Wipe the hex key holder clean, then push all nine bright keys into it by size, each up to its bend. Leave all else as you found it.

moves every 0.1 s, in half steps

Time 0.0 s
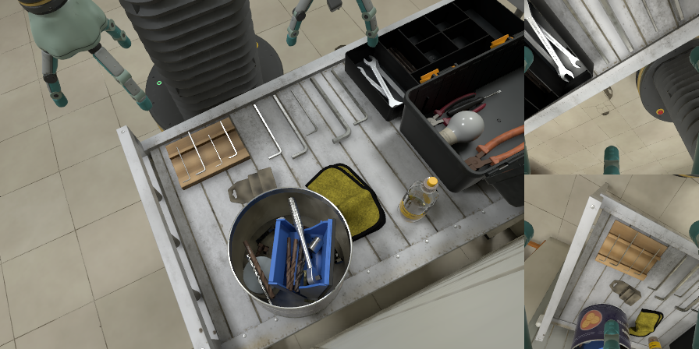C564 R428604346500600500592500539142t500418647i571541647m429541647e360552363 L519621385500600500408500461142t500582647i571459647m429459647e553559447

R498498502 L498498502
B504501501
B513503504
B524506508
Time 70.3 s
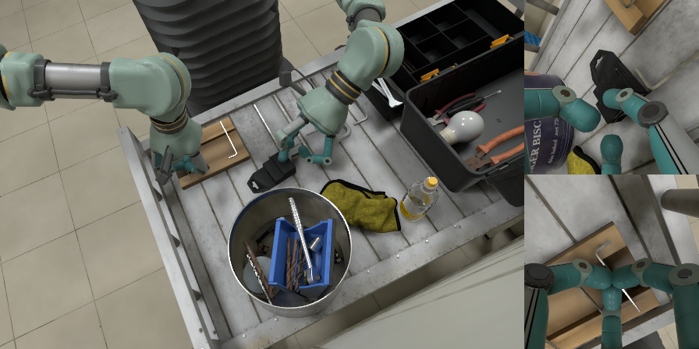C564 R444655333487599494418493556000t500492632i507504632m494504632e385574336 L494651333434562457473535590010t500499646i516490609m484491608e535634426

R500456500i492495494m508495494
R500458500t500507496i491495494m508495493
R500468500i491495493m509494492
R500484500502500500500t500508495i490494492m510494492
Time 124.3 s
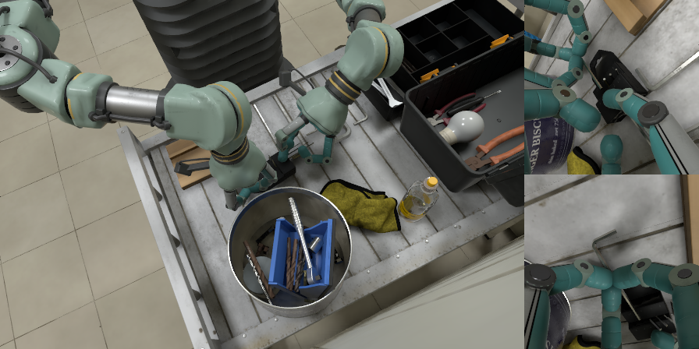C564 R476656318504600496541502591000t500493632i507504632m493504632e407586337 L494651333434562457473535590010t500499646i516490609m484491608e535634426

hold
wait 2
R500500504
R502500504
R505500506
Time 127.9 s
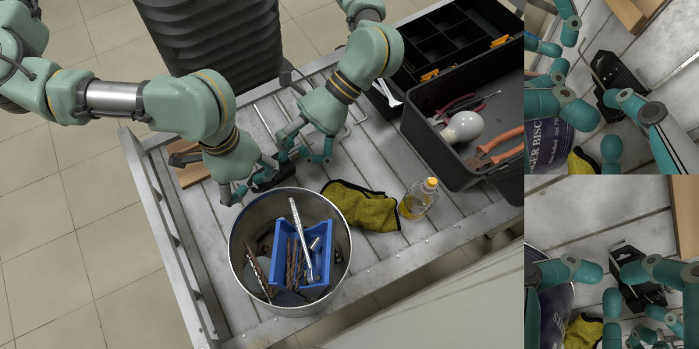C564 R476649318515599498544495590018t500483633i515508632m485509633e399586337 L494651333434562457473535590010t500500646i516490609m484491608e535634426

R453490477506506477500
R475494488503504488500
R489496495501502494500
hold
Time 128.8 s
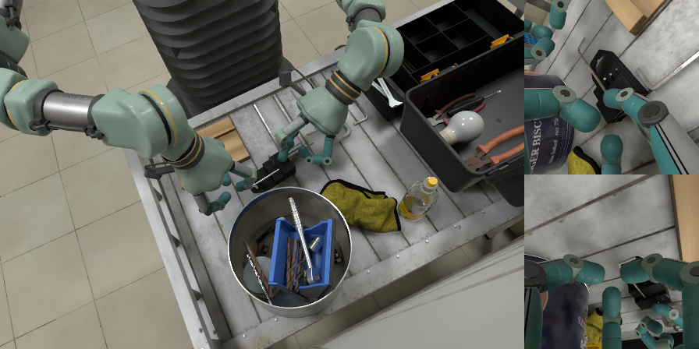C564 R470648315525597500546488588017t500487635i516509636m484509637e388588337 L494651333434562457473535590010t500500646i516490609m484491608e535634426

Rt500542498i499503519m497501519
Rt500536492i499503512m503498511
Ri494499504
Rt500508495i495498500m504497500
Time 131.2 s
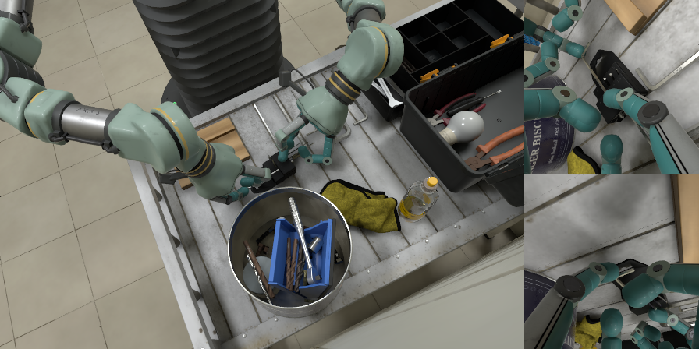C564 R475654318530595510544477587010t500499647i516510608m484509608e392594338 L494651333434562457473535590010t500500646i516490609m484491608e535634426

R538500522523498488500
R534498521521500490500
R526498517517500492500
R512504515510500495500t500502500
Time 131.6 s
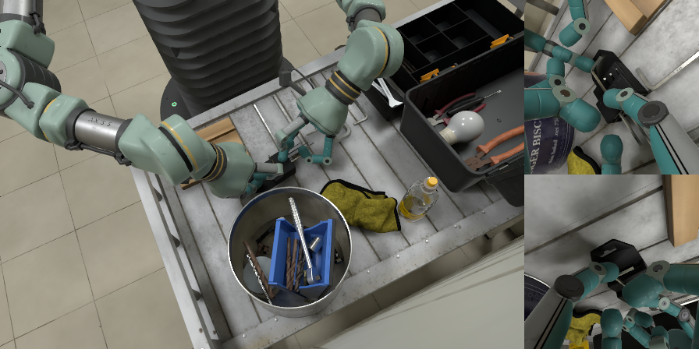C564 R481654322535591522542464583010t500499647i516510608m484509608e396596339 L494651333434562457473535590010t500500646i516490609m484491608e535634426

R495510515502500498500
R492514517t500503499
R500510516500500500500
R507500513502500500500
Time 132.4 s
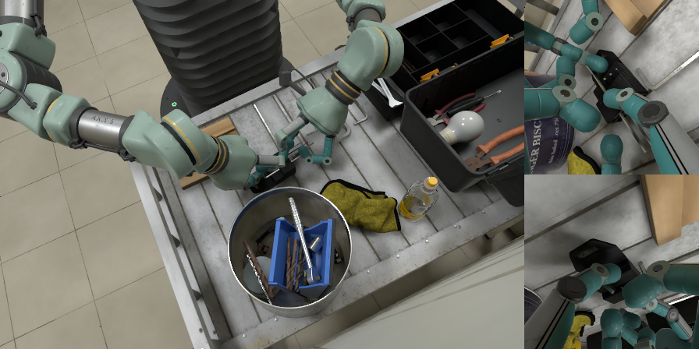C564 R481654326536590524541462583010t500501646i516510608m484509608e395598339 L494651333434562457473535590010t500500646i516490609m484491608e535634426

R485490491496500502500
R484496485494500503500
R494494481
R506492483
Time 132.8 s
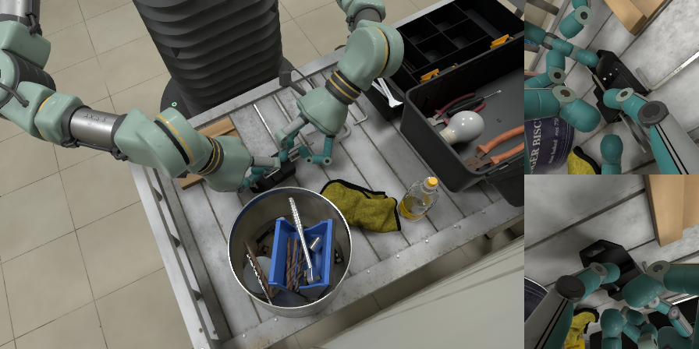C564 R479652324535591521542464583009t500500647i516510608m484509608e394596339 L494651333434562457473535590010t500500646i516490609m484491608e535634426

R516494494504498498500
R517498504506500497500
R517498508506500497500
R519498512
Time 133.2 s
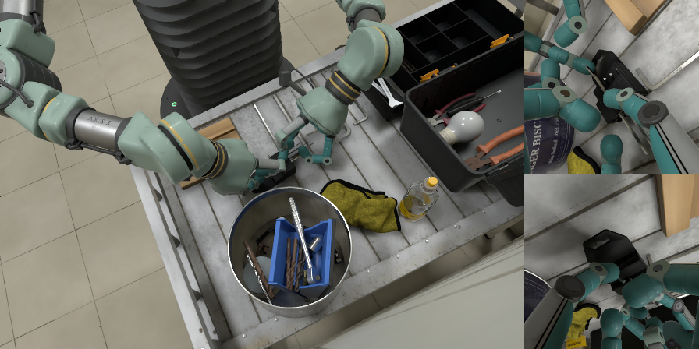C564 R482652323536590524541462583009t500500647i516510608m484509608e397596339 L494651333434562457473535590010t500500646i516490609m484491608e535634426

R524498516
R524500518
R524500518
R520500514
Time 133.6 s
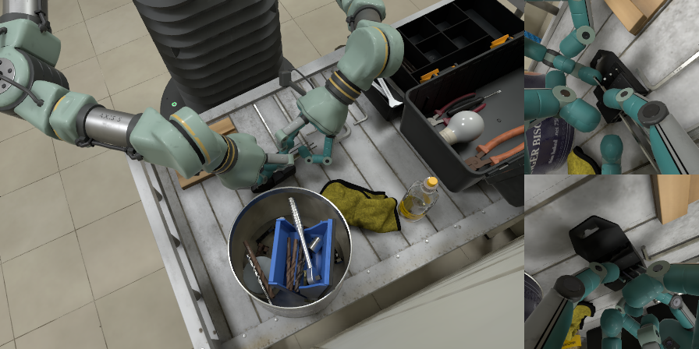C564 R486652326537590524541461583009t500500647i516510608m484509608e400596339 L494651333434562457473535590010t500500646i516490609m484491608e535634426

R517498510t500501500
R511498507
hold
hold
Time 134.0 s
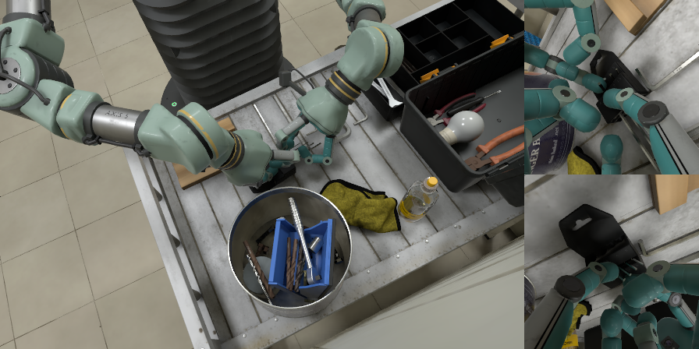C564 R488652327537590524541461582010t500499647i516510608m484509608e401596339 L494651333434562457473535590010t500500646i516490609m484491608e535634426

Rt500502499 Lt500519507
hold
Rt500503499
R500500502
R496498500t500503498
R487492495498500502500
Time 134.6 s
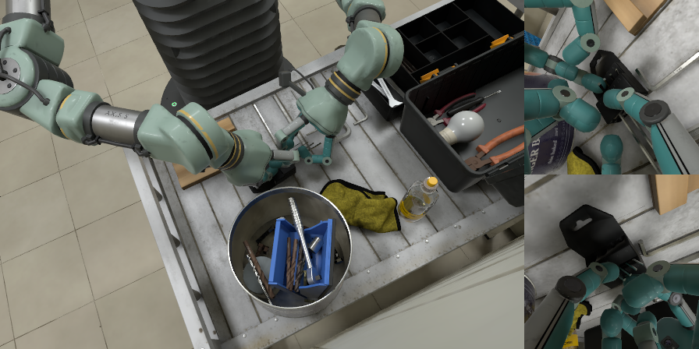C564 R488652327537590524541461583009t500500647i516510608m484509608e401596339 L494651333434562457473534590010t500500645i516490609m484491608e535634426

R479486490495498509500 Lt500518508
R468478485489498515500
R460472482484498524500t500499501
R456470482481498530500
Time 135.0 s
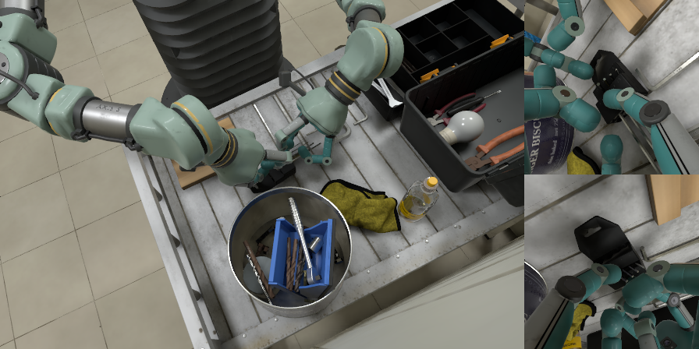C564 R483649325529594520543469585010t500501646i516510608m484509608e400592338 L494651333434562457473534590010t500500645i516490609m484491608e535634426

R456468482477498532500
R456468482477496532500t500499500
R456470484479496532500
R462474486483498528500 Lt500518509
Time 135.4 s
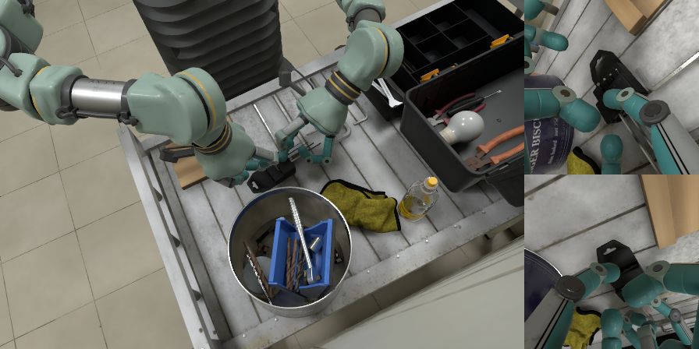C564 R474644321510599507545489589009t500500646i516510608m484509608e401581336 L494651333434562457473534590010t500500645i516490609m484491608e535634426

R473480489486498522500
R483486494491498515500
hold
Lt500519508
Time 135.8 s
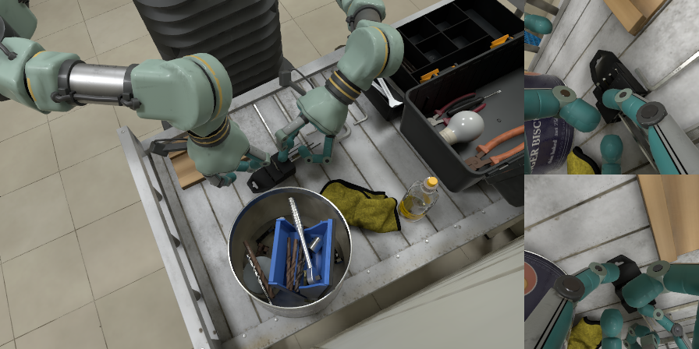C564 R470641319500600500545500589009t500500646i516510608m484509608e402576336 L494651333434562457473535590010t500499646i516490609m484491608e535634426

hold
Lt500520508
hold
Rt500496502i501500504m499501504
Rt500476507i509505521m491505521
Rt500452508i529517537m471517537
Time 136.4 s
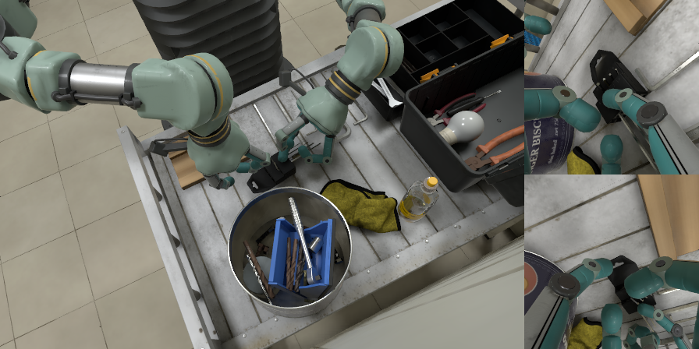C564 R470641319500600500545500589025t500485652i521512622m480512622e403576336 L494651333434562457473535590010t500499646i516490609m484491608e535634426

Rt500435501i543525533m457525533
Rt500444493i545526516m455526516 Lt500521508
Rt500465491
Rm486508498
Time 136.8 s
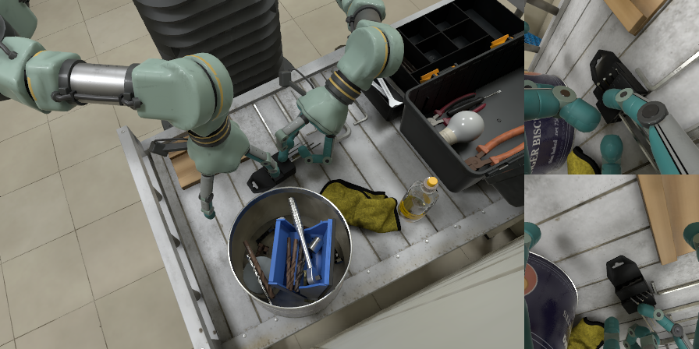C564 R470641319500600500545500589142t500421647i569540647m432540647e403576336 L494651333434562457473535590010t500499646i516490609m484491608e535634426

hold
Rt500498500
L498514502
L498502502
L500492502
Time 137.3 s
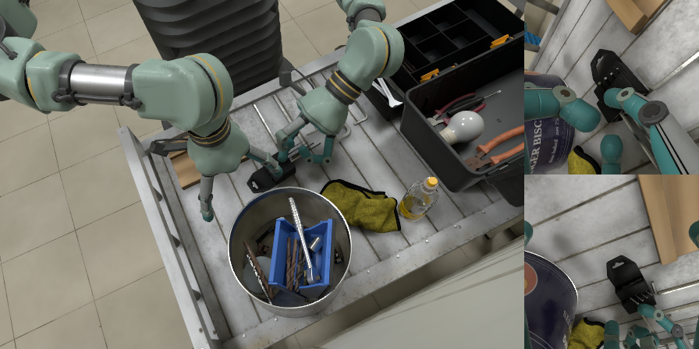C564 R470641319500600500545500589142t500418647i570541647m429541647e403576336 L494651333434562457473534590010t500501647i516490609m484491608e535634426

L500484504
L513472505t500515506
L532456503t500513504
R501498506500498500500t500509500i493496500m507496500 L560442498
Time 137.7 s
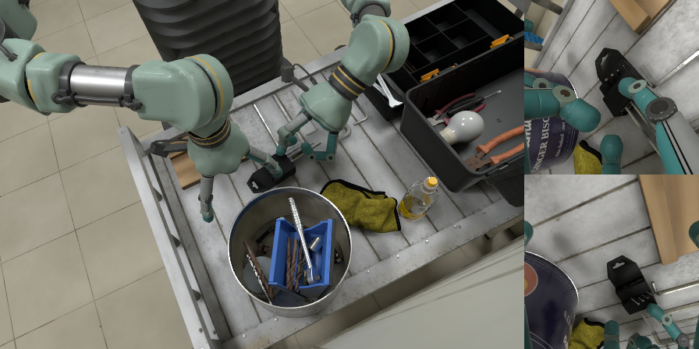C564 R470641319500600500545500589142t500418647i570541647m429541646e402576336 L496647333435563458473533591022t500518654i516490609m484491608e538632425

R501498514500492500500t500512500i490494500m511494500 L583436490t500489496
R507500527500482500500t500511500i490494500m510494500 L599436482t500485495
R510500543500472500500t500508500i491495500m509494500 L604438477t500485494
R516500555500462500500t500506500i490494500m510494500 L604440477t500490496
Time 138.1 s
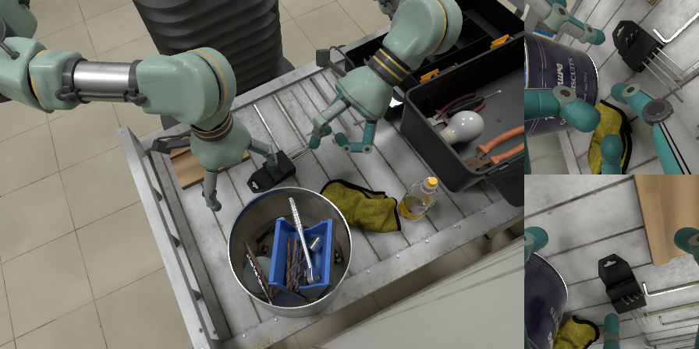C564 R471642323500600500537500593120t500431647i558534647m441534647e403576336 L512636330435563458473533591014t500506649i516490608m484491608e546621422

R516500561500458500500t500505500i490494500m510494500 L600442478t500494497
R516500563500456500500t500505500i490494500m510495500 L589448481500498500500
R516500563500456500500t500507500i490494500m510494500 L569460485
R516500563500456500500t500508500i490494500m510494500 L543474492
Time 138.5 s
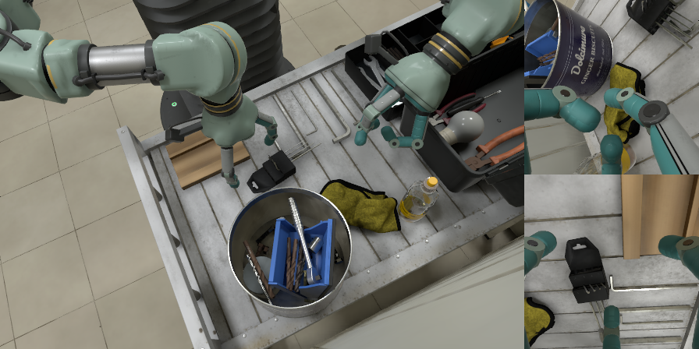C564 R474642333500600500511500599096t500439647i546527647m453527647e405575336 L528627327435563458473533591010t500500647i516490608m484491608e552609418

R516500563500456500500t500509499i490494497m510494498
R516500561500456500500t500509499i490494492m510494493
R518502560500456498500t500509500i490494489m510494489
R524504556500456500500t500509500i489494489m511494488 L498496502
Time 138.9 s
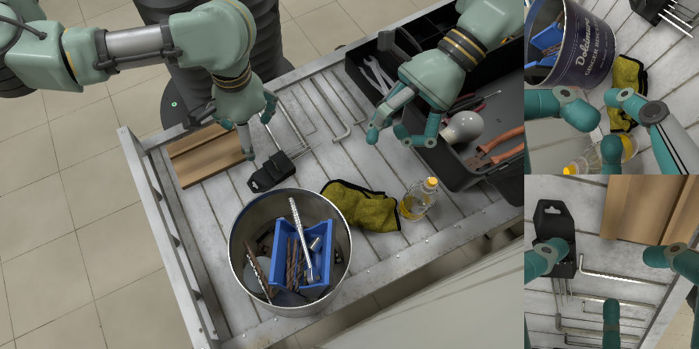C564 R478643344500600500484500599068t500450646i533519640m467519640e408575336 L531626326435563458473533590010t500500647i516490608m484491608e553607417

R533506551500456500500t500512493i490494493m510495492
R545508544502458500500t500512490i490495497m510495497
R554510539502458500500t500512488i494497499m509495499
R558514534500456500500t500511492i495497500m505497500
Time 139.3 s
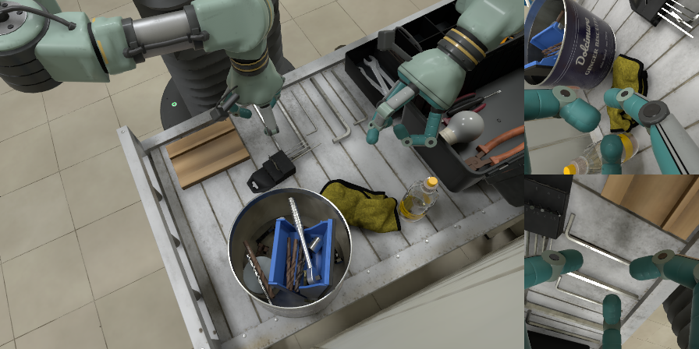C564 R485644352500600500459500591040t500465637i521512633m479513633e417575338 L531626326435563458473533590010t500500647i516490608m484491608e553607417

R560514532500456500500t500509496i495497500m505497500
R560514532500456498500t500507499m503498500
R562512532500456498500t500505500
R560514532500456498500t500504500
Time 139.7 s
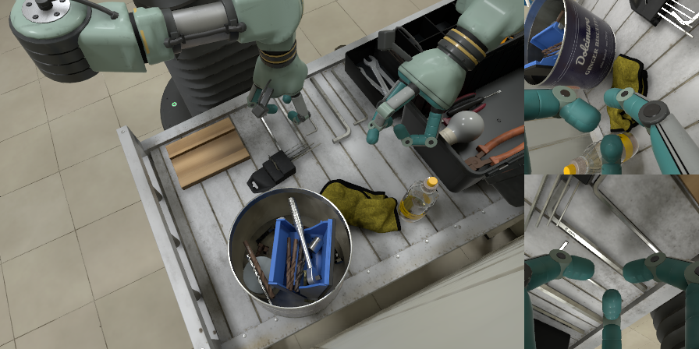C564 R496647358500600500436500576026t500475633i517510633m483510633e429575342 L531626326435563458473533590010t500500647i516490608m484491608e553607417

R558512532500458500500t500503499i499499499m501499499
R551512527500464500500t500505498i495497497m505497497
R538508522500472498500t500501499i499499499m501499499
R524504514500482498500t500503499i496498498m504498498
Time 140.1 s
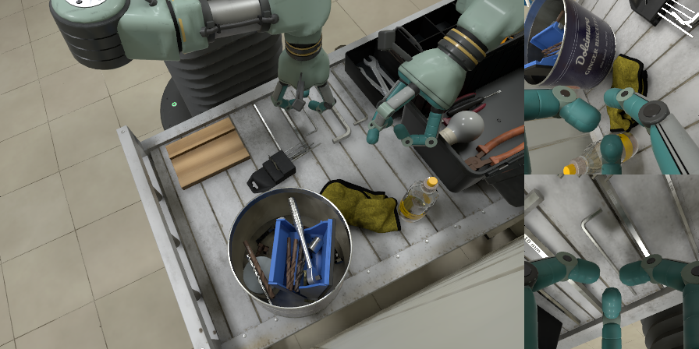C564 R505650363500600500420500560019t500480632i514508631m486508631e439576346 L532626326435563458473533590010t500500647i516490608m484491608e553607417

Rt500501501i503502501m497502501
hold
hold
hold
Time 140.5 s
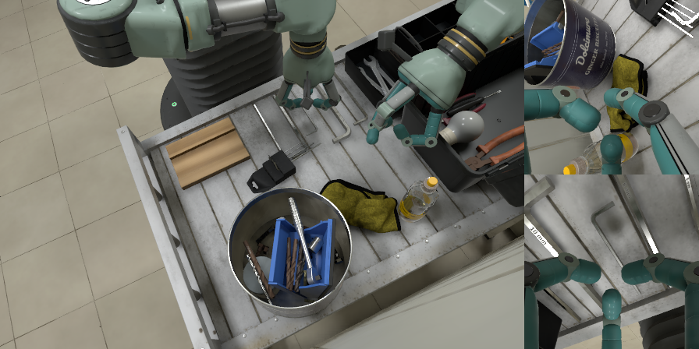C564 R507650363500600500418500557022t500481633i517510632m484510632e440576347 L531626326435563458473533590010t500500647i516490608m484491608e553607417

hold
Rm500500501 L496496502
R496496500
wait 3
R498512500
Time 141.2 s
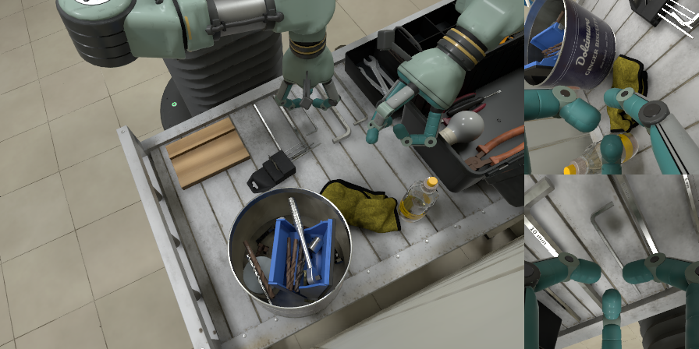C564 R507650363500600500418500557022t500481633i517510632m483510633e440576347 L531626326435563458473533590010t500500647i516490608m484491608e553607417

R498528500
R496544498
R498548498 L496498500
R498540498
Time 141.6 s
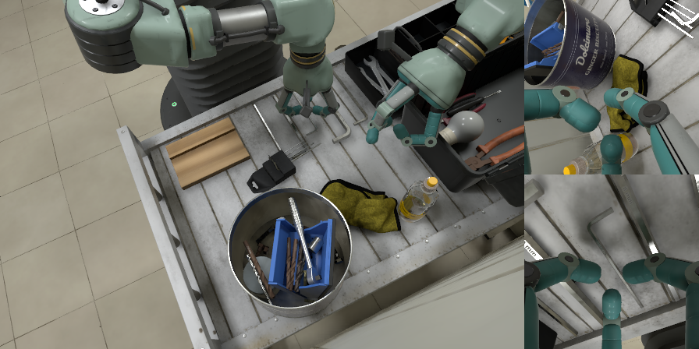C564 R507656363500600500418500557022t500481633i517510632m484510633e440580347 L531626326435563457473533590010t500500647i516490608m484491608e553607417

R498526500
R498512500
hold
hold
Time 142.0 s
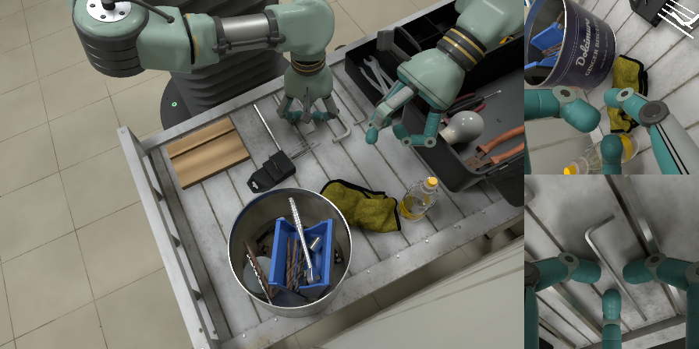C564 R507660363500600500418500557023t500481633i517510632m484510633e440582348 L531626326435563457473533590010t500500647i516490608m484491608e553607417

R496502502500500500500t500504500i497498501m504498500
Rt500505500m505497500
Rt500505500i497498501
Rt500504500i496498501m505497500
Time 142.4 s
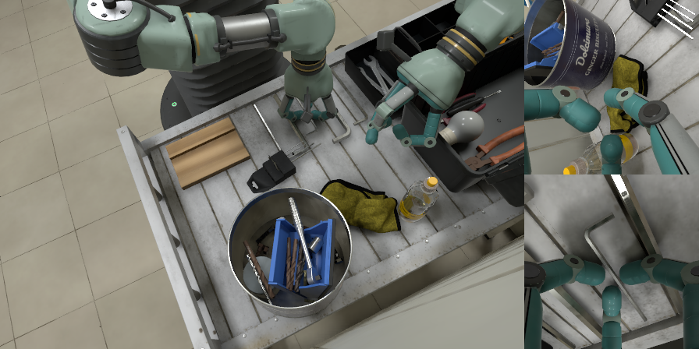C564 R507660363499600500418500557014t500486633i514508632m488507633e441582348 L531626326435563458473533590010t500500647i516490608m484491608e553607417

Rt500504500i496498500m505497500
Rt500504500i496498500m505497500
Rt500504500i496498500m505497500
Rt500505500i496498500m504497500
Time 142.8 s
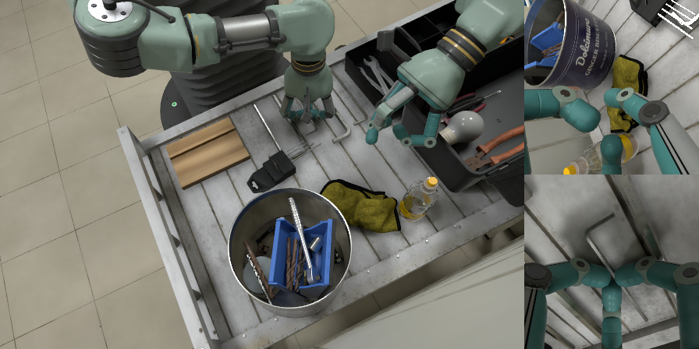C564 R507660363500600500418500557004t500490633i510506633m493504633e441583348 L531626326435563458473533590010t500500647i516490608m484491608e553607417

Rt500505500i499500500
Rt500501499i498499498m502499498
Rt500503497i495497496m505497496
hold
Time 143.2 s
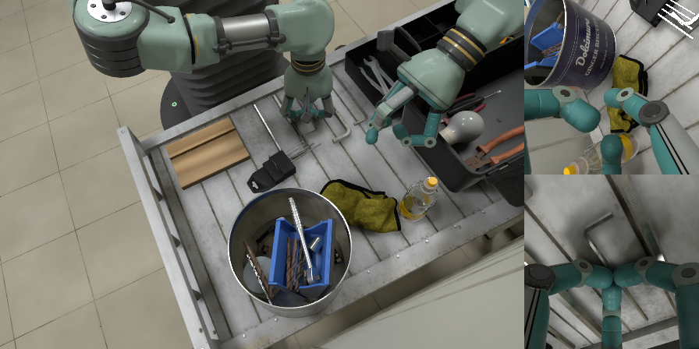C564 R507660363500600500418500557002t500492633i510505633m493504633e440583348 L531626326435563458473533590010t500500647i516490608m484491608e553607417

R498498498t500504497i493496496m507496495
R498494498t500505497
R498488500i492496495m508495494
R498474500t500506496m509495494
R498462502i491495494m509495493
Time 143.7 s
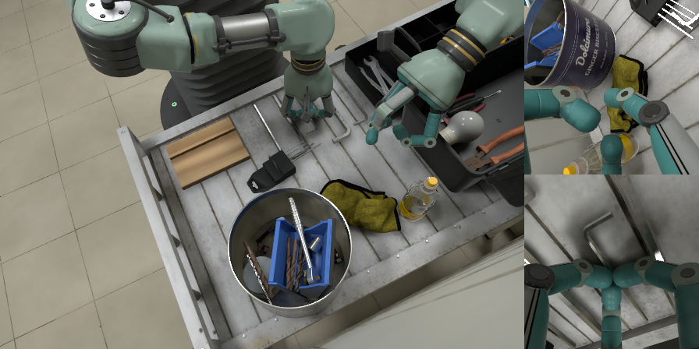C564 R507659363500600500418500557001t500492633i509505633m494504633e440582348 L531626326435563458473533590010t500500647i516490608m484491608e553607417

R498454500t500507495i490495493m510494492
R496456502i489494492m511494491
R496468502t500508494
Ri488494491m512493490
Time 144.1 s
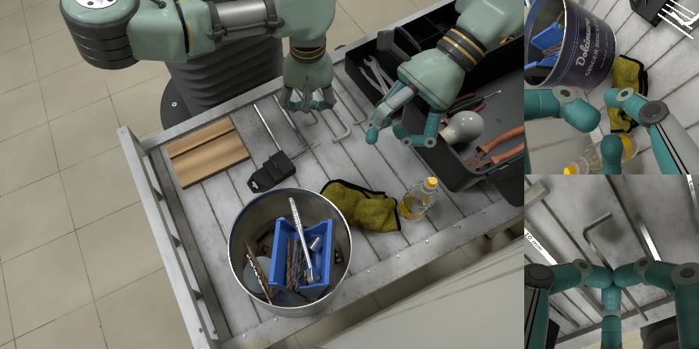C564 R507652363500600500418500557001t500492633i509505633m494503633e440577347 L531626326435563457473533590010t500500647i516490608m484491608e553607417

hold
Rt500508494
hold
R498498500
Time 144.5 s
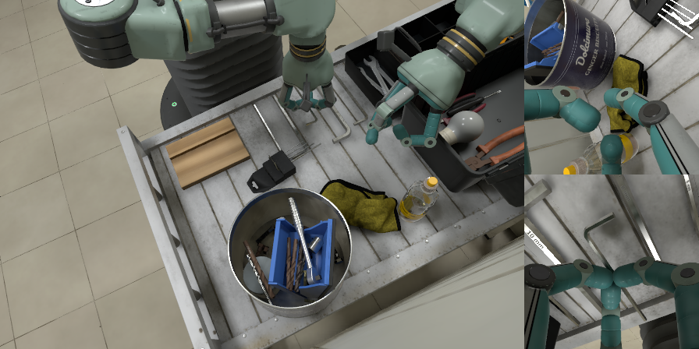C564 R507651363500600500418500557000t500492633i509505633m494503633e440577347 L531626326435563458473533590010t500500647i516490608m484491608e553607417

R493496493500506500500
R486492483500512498500
R472488467500524498500
R463484453500534496500
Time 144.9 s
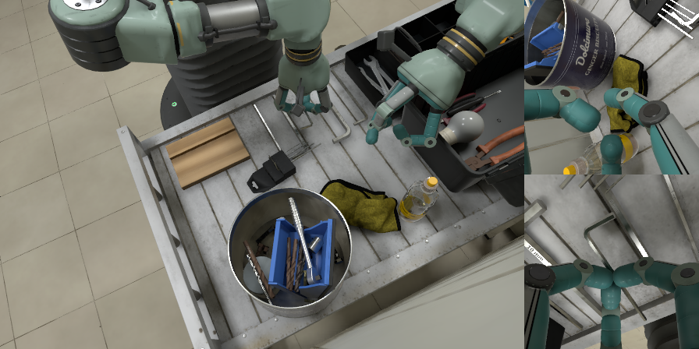C564 R504650359501600500423501564000t500492633i509505633m494503633e437576345 L531626326435563457473533590010t500500647i516490608m484491608e553607417

R456482446500542496500
R454482444500544496500
R454482442500546496500
R454482442500546496500 L494496503
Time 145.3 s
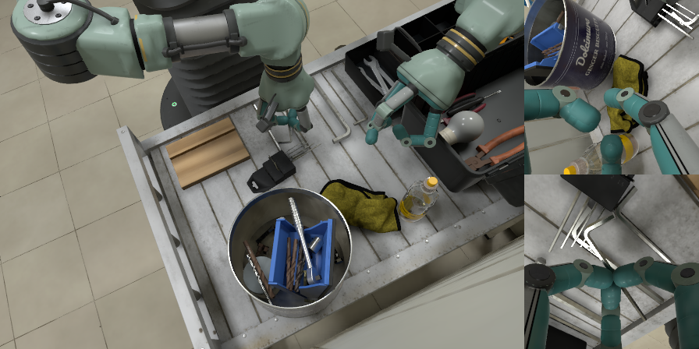C564 R497648349503600499443502582000t500492633i509505633m494503633e427576341 L531626326435563458473533590010t500500647i516490608m484491608e553607417

R454482442500546496500 L481502506
R454480442500544498500 L461508512
R454482442500544498500 L430518519
R454486440498544496500 L404526524
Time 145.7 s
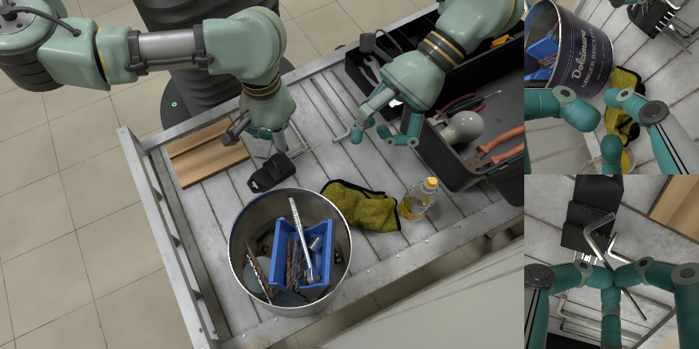C564 R489645338504600498468503595000t500492633i509505633m494503633e418575338 L523628328435563458473533590010t500500647i516490608m484491608e552611419

R454494440498546496500e451516491 L384532530e457570514
R452500441500546496500 L380536530e451570513
R452506441500546496500 L392540525e449562511
R452508439500544496500 L409548517
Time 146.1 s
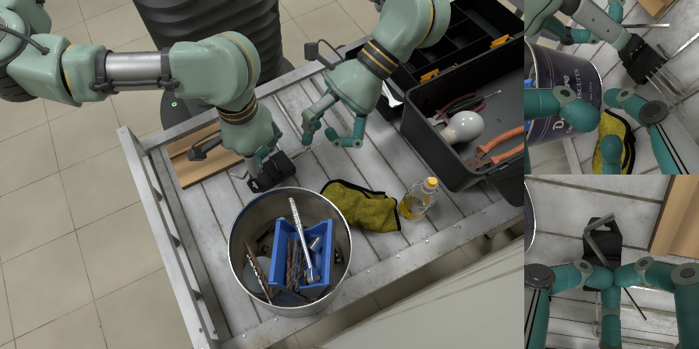C564 R481645327506600496496504600000t500492633i509505633m494503633e408577336 L504635332435563457473533590010t500500647i516490608m484491608e544624422

R454508440500544496500 L434558507
R454508440500544496500 L455568496
R454508440498546496500 L475568492
R456508440498544496500 L483558494
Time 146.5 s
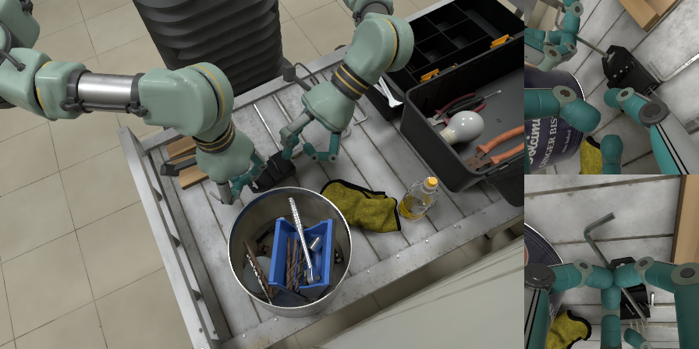C564 R473647316507600494523504597000t500492633i509505633m494503633e401580336 L496647331435563458473533590010t500500647i516490608m484491608e537630424

R461512448498542498500 L490544499
R469514457500536498500 L494532505
R488522477500526498500 L499522506
R505530493 L501518506
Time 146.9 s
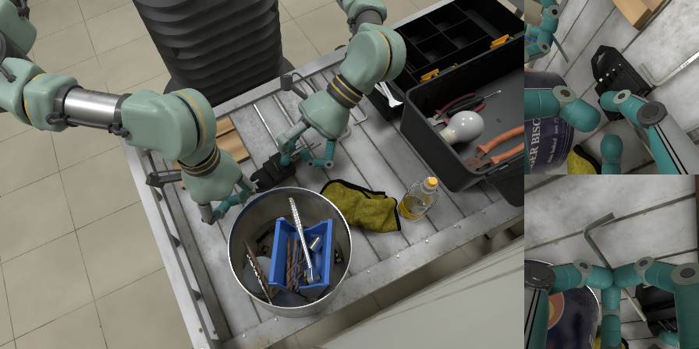C564 R468650309507599493542504591000t500492633i509505633m494503633e398582336 L495652332434562457473533590012t500496644i516490608m484491608e535633425

R515530507500506500500 L502516502502500498500t500504503
R517524508 L504514502
Lt500507504
Lt500509505
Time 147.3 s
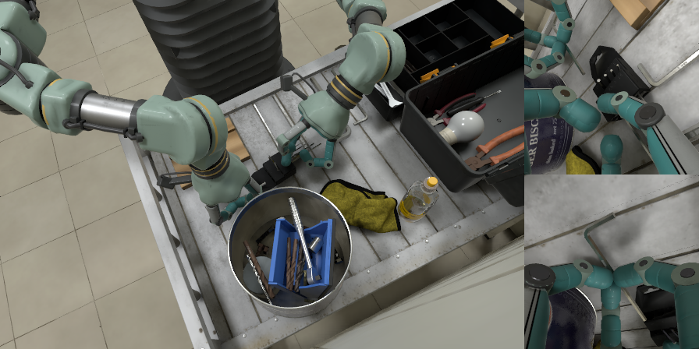C564 R471655310507599493544504590000t500492633i509505633m494503633e400586337 L495652332434562458473533590014t500494643i516490608m484491608e535633425

Lt500510506
Lt500511506
Lt500512507
Lt500513507
Lt500514508
R502498502 Lt500516508
Lt500517509
Lt500517509
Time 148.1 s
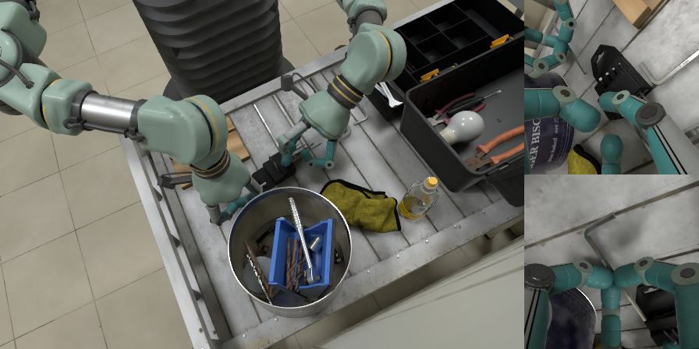C564 R471655310507599492544504590000t500492633i509505633m494503633e401586337 L495652331434562457473534590013t500495644i516490608m484491608e535633425

Lt500518509
Lt500518508
hold
Lt500519508
R509498505 Lt500520509
R520500516500502498500 Lt500521509
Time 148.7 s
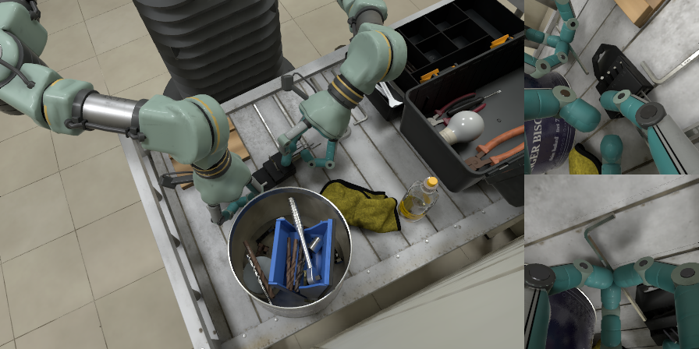C564 R472655311507599492544504590000t500492633i509505633m494503633e401586337 L495651331435562457473534590012t500497645i516490608m484491608e535633425

R528502523 Lt500522509
R528502523
R524500518 Lt500523509
R515500513
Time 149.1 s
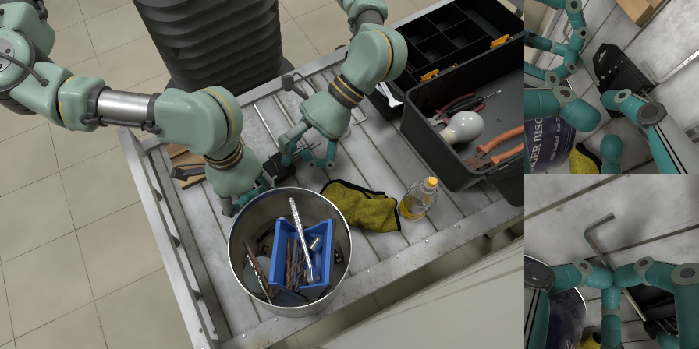C564 R476655314508599492545503589000t500492633i509505633m494503633e404587337 L495651331435562457473534590011t500498645i516490608m484491608e535633425

R509500507 Lt500523509
Lt500523509
Lt500524509
hold
Lt500524510
Lt500524510
R502498502 Lt500525510
R504498504
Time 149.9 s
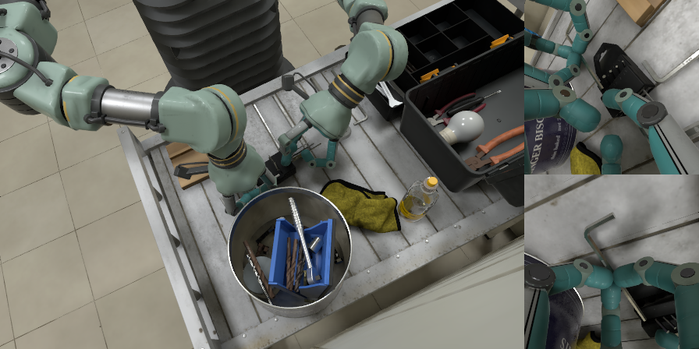C564 R477656315508599492545503589000t500492633i509505633m494503633e405587337 L495651331435562457473535590010t500499646i516490608m484491608e535633425

R505500506
R505500506
R505498506
R504498504
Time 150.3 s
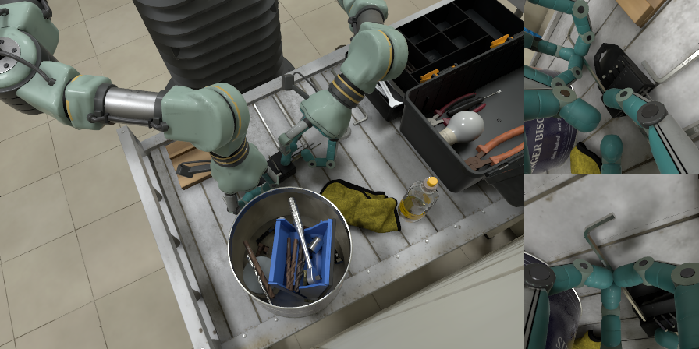C564 R478656316508599492545503589000t500492633i509505633m494503633e406587337 L495651331435562457473535590010t500500647i516490608m484491608e535633425

R504498504
R504498504 Lt500525509
R504498504
hold
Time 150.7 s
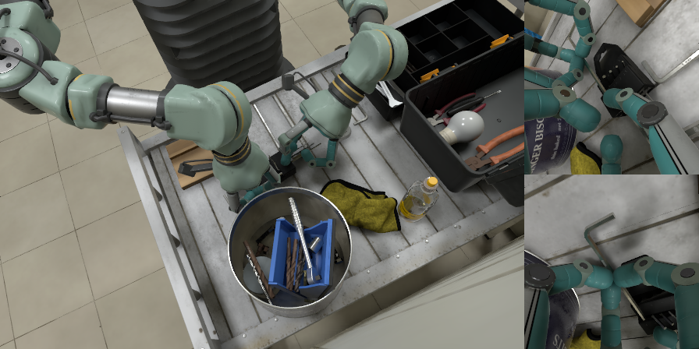C564 R479656316508599492545503589000t500492633i509505633m494503633e407587337 L495651331435562457473535590010t500500647i516490608m484491608e535633425

hold
hold
R505498506
R511498509
R517498512
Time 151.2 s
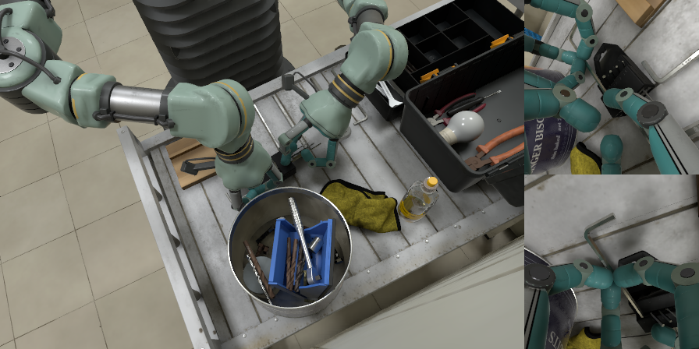C564 R480656317508599492544503590000t500492633i509505633m494502633e407587338 L495651331435562457473535590010t500500647i516490608m484491608e535633425

R517498512
Rt500504496i492496494m507497493
Rt500496499i500500498m498502498 Lt500524508
R502498502t500491500i505503500m492506499
